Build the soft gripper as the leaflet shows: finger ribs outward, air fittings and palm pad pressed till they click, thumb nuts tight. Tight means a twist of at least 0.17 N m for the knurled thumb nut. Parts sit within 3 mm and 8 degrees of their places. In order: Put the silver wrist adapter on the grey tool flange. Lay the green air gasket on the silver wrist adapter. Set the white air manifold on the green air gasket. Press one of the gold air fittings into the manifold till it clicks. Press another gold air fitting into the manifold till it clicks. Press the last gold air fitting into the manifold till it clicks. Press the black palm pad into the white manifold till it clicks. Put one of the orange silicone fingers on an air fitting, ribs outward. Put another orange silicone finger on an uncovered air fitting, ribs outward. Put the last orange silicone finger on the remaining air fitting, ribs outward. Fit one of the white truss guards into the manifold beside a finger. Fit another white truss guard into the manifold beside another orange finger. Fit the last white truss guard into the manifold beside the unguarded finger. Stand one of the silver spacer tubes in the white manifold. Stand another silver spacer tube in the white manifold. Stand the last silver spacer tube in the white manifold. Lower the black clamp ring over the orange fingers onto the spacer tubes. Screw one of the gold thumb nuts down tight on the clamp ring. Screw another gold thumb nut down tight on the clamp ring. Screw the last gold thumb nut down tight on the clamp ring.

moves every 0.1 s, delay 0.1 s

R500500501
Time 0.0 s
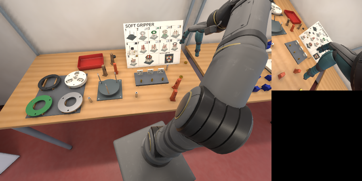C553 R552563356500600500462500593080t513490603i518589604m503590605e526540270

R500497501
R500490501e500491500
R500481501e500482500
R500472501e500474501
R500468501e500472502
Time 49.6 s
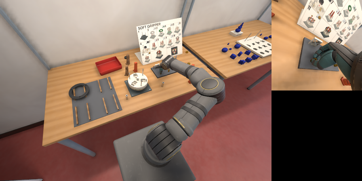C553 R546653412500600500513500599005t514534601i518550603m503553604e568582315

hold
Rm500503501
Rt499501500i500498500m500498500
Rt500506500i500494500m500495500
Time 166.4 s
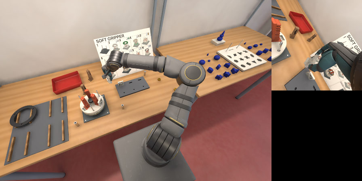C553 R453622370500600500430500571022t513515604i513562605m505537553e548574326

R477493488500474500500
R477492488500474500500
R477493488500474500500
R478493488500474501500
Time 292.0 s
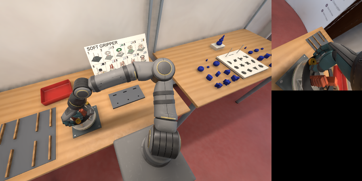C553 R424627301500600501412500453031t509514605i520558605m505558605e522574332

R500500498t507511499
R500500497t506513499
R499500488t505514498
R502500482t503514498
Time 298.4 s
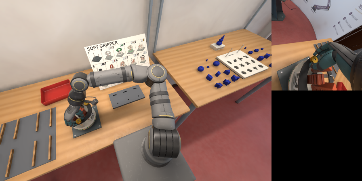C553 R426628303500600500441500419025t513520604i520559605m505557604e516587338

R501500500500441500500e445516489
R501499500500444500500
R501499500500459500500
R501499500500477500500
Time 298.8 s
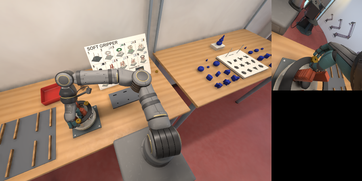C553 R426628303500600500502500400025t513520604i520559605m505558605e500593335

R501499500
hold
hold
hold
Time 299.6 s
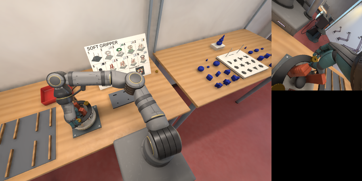C553 R426628303500600500522500402019t513523605i520554606m506555606e494594333

R501500500t503530486i498490495m499489493
Rt504536481i498484494m499484492
Rt504534482i498484494
Rt504535481i498482493m500483492
hold
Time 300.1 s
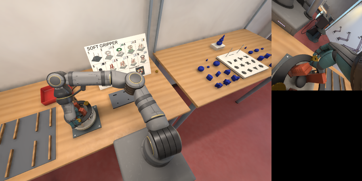C553 R426628303500600500522500402016t514526604i520554604m504554604e494594333

hold
R502499499500506500500i496484494
R502499499500518500500
R502499499500530500500e529499511
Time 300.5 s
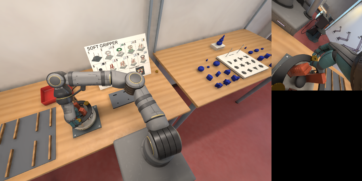C553 R426628303500600500519500402016t513525604i522553604m507554604e496593334

R502499499500537500500
R501499499499539500500
R501498499499536500500t509536481m497482492
R500499499499532501500
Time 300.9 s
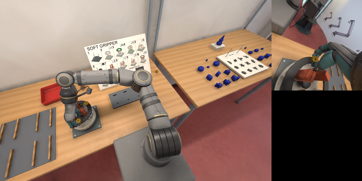C553 R426628303500600501485501401015t508526603i521552604m508555604e504593336

R499499499500528501500t514536480m496481491
R499499499500524500500e520491501
R499499500500522500500
R499498500500520500500t516536480m496480490
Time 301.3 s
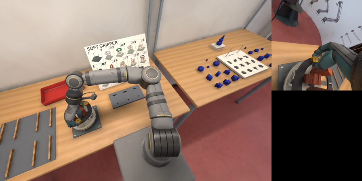C553 R426628303500600500454500411015t506526603i521551604m509555604e512589338

R499498500500518501500
R499499500500517500500
R500499500500516500500t516537479m494479489
R500499500500516500500
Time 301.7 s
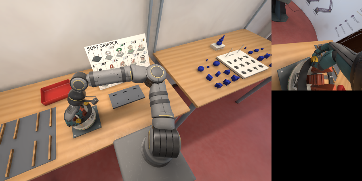C553 R426628302500600500437500423015t508525604i521551604m510555604e517586337

R500499500500516500500
R500499500500517500500t515537478m497481490e511488496
R500499500500518500500
R500499500500515501500
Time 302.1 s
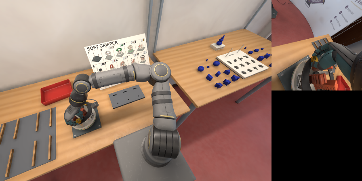C553 R426628303500600500424500435015t510525604i521552604m506554604e521582336

R500499500500510501500t515537478i496484493m500482491
hold
hold
hold
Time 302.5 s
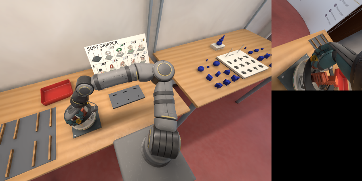C553 R426628303500600500417500445015t511526604i522553605m508555604e523579335

Rm495480490
Rt512529486i496486494m496483492
R501499498t505511497i498496499m498494498
Rt500499500i500501500m499500500
Ri499502500m500502500
Rt501499500i500503500m501502500
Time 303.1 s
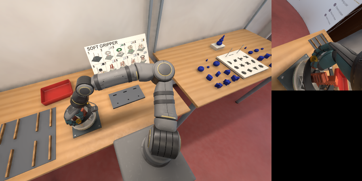C553 R426628303500600500416500445017t510524604i523553605m509555604e523579335

Rt502499500i500503500m501502500
Rt502495499i500506500m500506500
Rt503491500i499509501m498510501
Ri498507501m498508501
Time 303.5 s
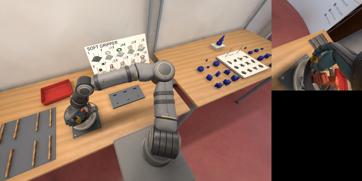C553 R426628302500600500416500446024t511521604i523557605m510558604e523579335

Rt501496501m497503501
hold
Ri499501500
Rm499499500
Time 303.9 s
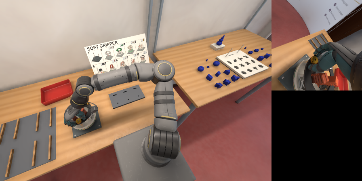C553 R426628302500600500416500446038t512514604i521563606m507565606e523579335

hold
R500497501
R501488501
R502476502500501500500
R510466510500505500500
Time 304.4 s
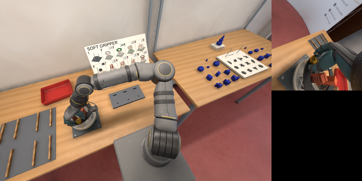C553 R426626303500600500416500446037t512514605i520564606m506564606e523578335

R520463520500510500500
R531469532499516500500
R540479541500520500500
R545489546500522499500e555499484
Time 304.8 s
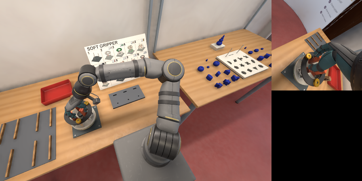C553 R432616309499600500410500456037t512514605i520564606m506564606e530575332

R548496549500523499500e555503481
R549500550500524499500e552506479
R549503551500525500500
R549505551500525500500
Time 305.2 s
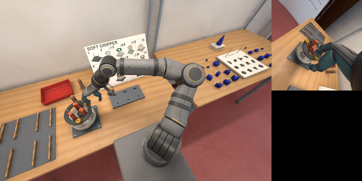C553 R447614325500600500402500480037t512514605i520564606m506564606e548575327

R549506551500525500500
R549507551500524499500
R549508551500524499500
R549510551500525499500
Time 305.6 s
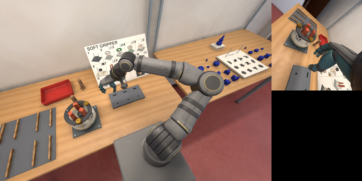C553 R465616343500600500401500511037t512514605i520564606m506564606e564577316

R549511551500525499500e522504477
R549512551500525500500
R549512551500525500500
R549514551500525500500
